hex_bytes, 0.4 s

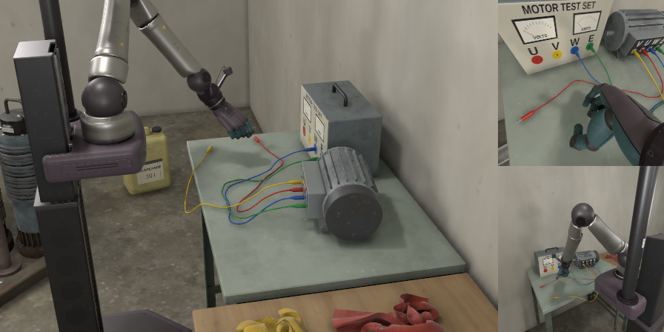R -49 916 1978, 10 88 46, 78 21 -59, 23, tips 16 21 106, 16 74 107, 6 43 74, -10 40 66, -22 39 60. Base. Camera 1010, -1 46 89, 100 2 0

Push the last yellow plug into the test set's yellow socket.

5CD47A98D7B075C4A2C26800800800800800800800800800800800800800800800800800800
